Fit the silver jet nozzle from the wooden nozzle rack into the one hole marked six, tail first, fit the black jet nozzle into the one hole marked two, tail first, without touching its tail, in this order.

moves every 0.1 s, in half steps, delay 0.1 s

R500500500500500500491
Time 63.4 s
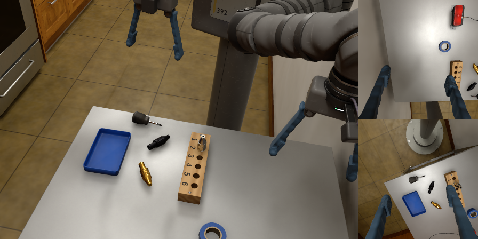C542 R491625455500600500593500463124e427583504 L569620359500600500407500537124e545593430

R500512496500504500500
R501530490502512498477
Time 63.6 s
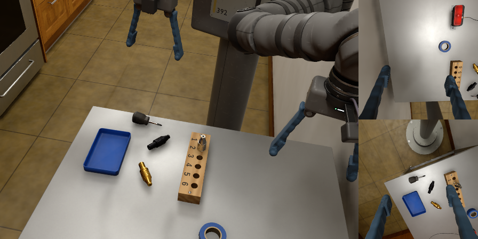C542 R491625455500600500593500463124e427583504 L569620359500600500407500537124e545593430

R504554482504522496500
R508574473505532493462
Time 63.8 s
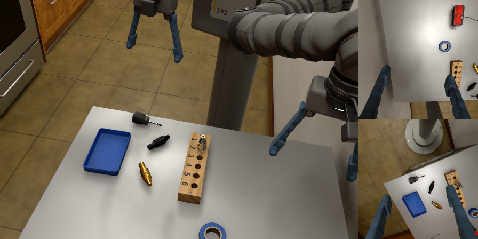C542 R491627454500600500592500462124e427584503 L569620359500600500407500537124e545593430

R513584465507538491500
R516588458507544491486
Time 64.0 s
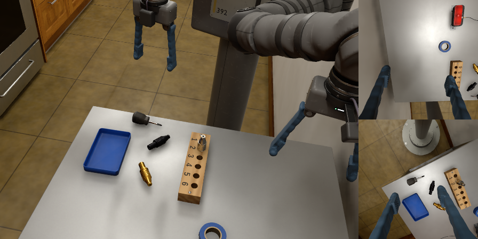C542 R492634452503600502588499452086e427588502 L569620359500600500407500537124e545593430

R526586452507546489500e519580466
R533578445507546489489e527580459
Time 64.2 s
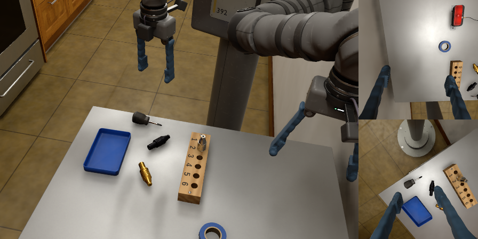C542 R493639449505600504583498444073e428594500 L569620359500600500407500537124e545593430

R545568440507546489500
R554556435507546489495
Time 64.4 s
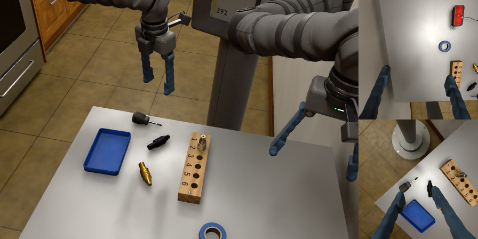C542 R496647444509599506573497432062e430600497 L569620359500600500407500537124e545593430

R566544430507546491500
R576534425507546491500
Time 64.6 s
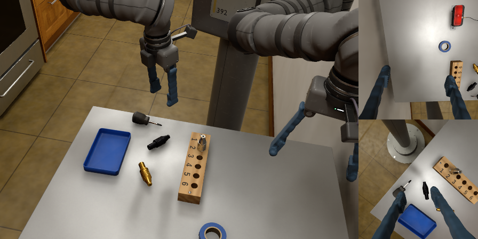C542 R500652439513599507563497423057e433605493 L569620359500600500407500537124e545593430

R585524420507546491500e572544433
R591514418505546490500e580540433
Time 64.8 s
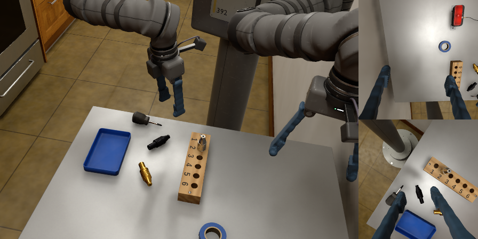C542 R506654432516598507553498415057e438609487 L569620359500600500407500537124e545593430

R588512426505544490500e577538441
R577516439505540491500e566536454
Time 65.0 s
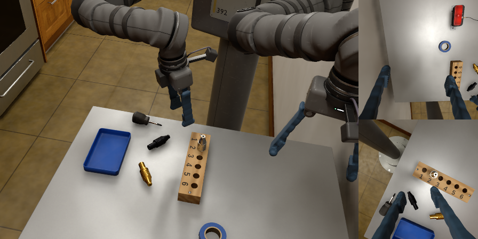C542 R514656426519598507541499409057e444612482 L569620359500600500407500537124e545593430

R559526459505534493500
R538530477503528494500
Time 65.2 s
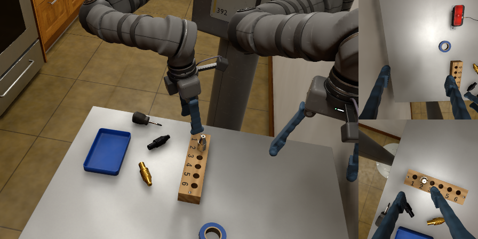C542 R520657421522597507531500405057e450615477 L569620359500600500407500537124e545593430

R523526490502518496500
R510516497
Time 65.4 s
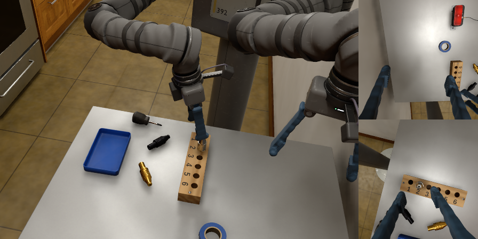C542 R523660419524597507523501403057e454618475 L569620359500600500407500537124e545593430

hold
hold
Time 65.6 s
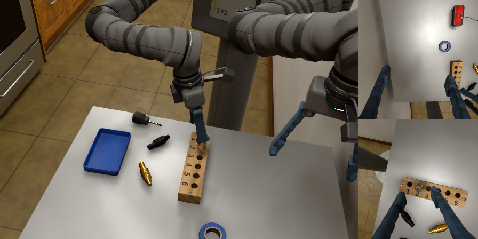C542 R524661419525597506521501402057e454620475 L569620359500600500407500537124e545593430

hold
R502510500498502500500
R504522500
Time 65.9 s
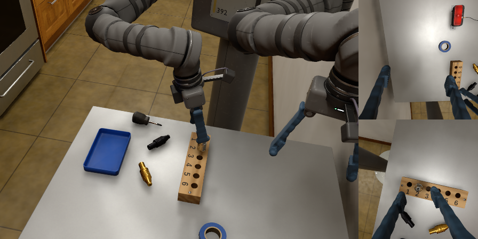C542 R524661419525597506521500402057e454620476 L569620359500600500407500537124e545593430

R508536501
R510546501
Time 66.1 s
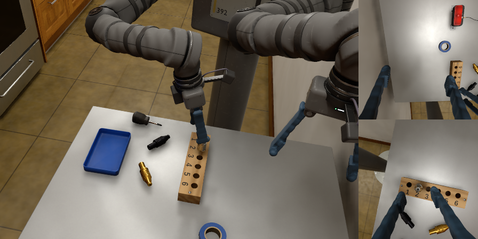C542 R524662419525597505520500402057e454621476 L569620359500600500407500537124e545593430

R512550501
R512550501
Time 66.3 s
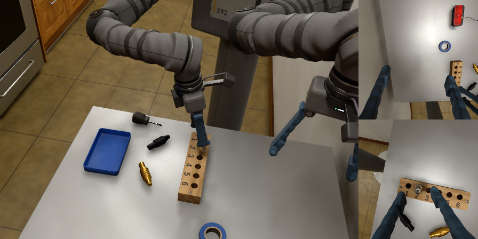C542 R525664419525597505520500402057e455623476 L569620359500600500407500537124e545593430

R510544501
R508534501
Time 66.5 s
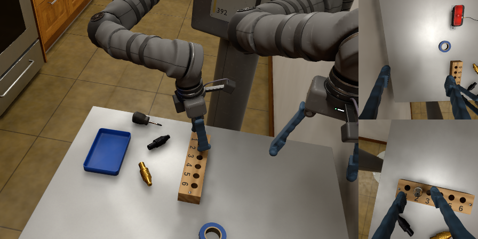C542 R526670419525597505520500402057e455625477 L569620359500600500407500537124e545593430

R506522501
hold
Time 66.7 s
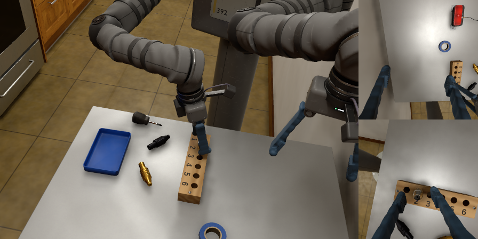C542 R527673419525597505520500402057e456627477 L569620359500600500407500537124e545593430

hold
R500500500500500500460
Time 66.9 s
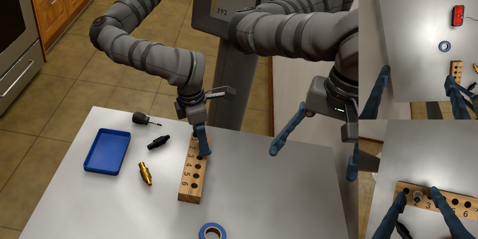C542 R527674419525597505520500402057e456628477 L569620359500600500407500537124e545593430

R500500500500500500460
R500500500500500500460
hold
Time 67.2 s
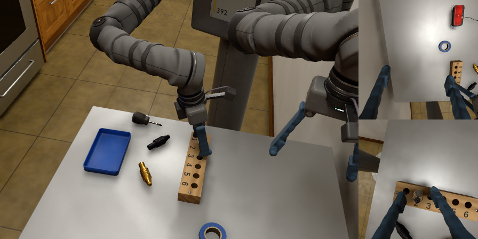C542 R527674419525597505520500402057e456628477 L569620359500600500407500537124e545593430

R500500500500500500460
R500500500500500500470
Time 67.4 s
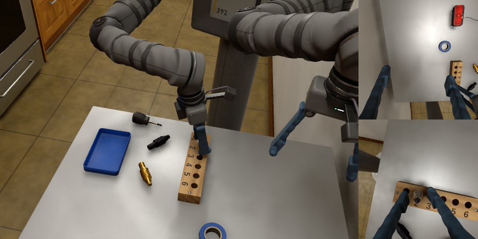C542 R527674419525597505520500402043e456628477 L569620359500600500407500537124e545593430

hold
hold
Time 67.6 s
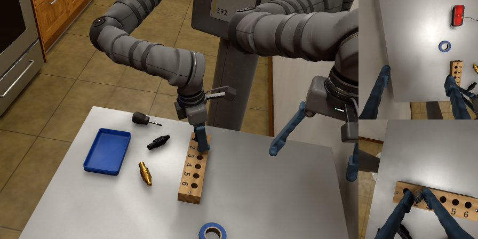C542 R527674419525597505520500402023e456628477 L569620359500600500407500537124e545593430

hold
hold
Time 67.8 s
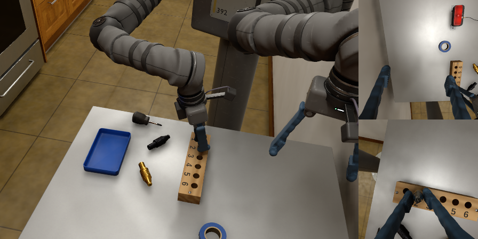C542 R527674419525597505520500402022e456628477 L569620359500600500407500537124e545593430

R500484500e500498500
R500468500
R500446496
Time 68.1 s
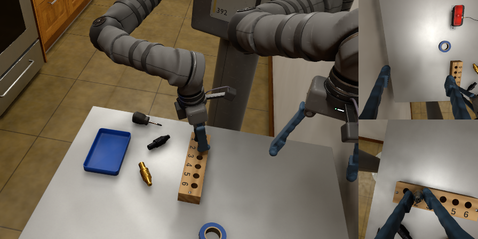C542 R527674419525597505520500402022e456628477 L569620359500600500407500537124e545593430

R497434488
R493444464
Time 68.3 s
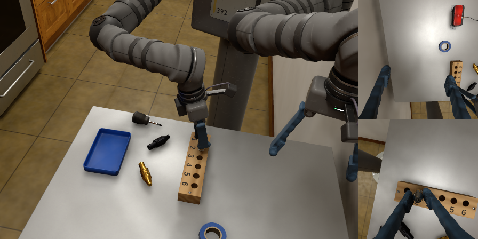C542 R527670419525597505520500402022e456626477 L569620359500600500407500537124e545593430

R488462437
R487482417
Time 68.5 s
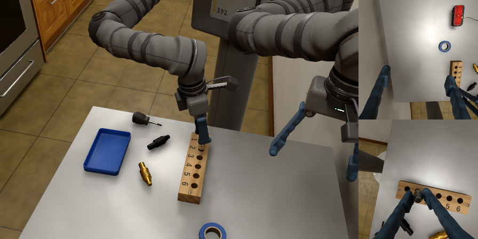C542 R527666418525597505520500402022e457622475 L569620359500600500407500537124e545593430

R486492407e549470464
R483496403
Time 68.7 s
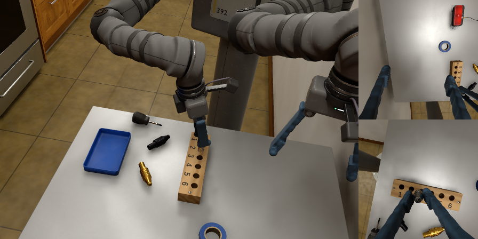C542 R526663411525597506520501402022e459619472 L569620359500600500407500537124e545593430

R484498405
R484500409
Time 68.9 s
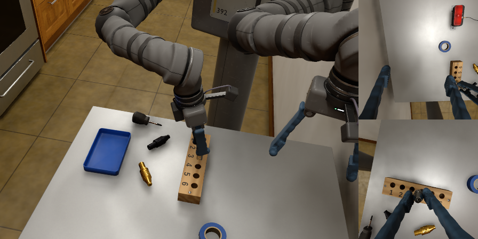C542 R524663404525597506520501402022e464616469 L569620359500600500407500537124e545593430

R487504421
R489512441
